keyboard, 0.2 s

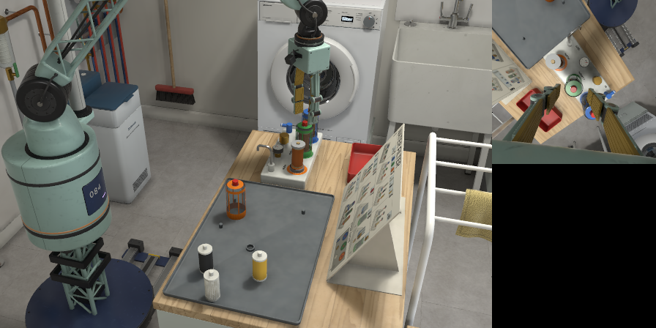R 182 835 1557, 0 100 0, -46 0 89, 74. Base. Camera 1035, -1 55 83, 100 2 0

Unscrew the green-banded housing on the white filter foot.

> f2 s1
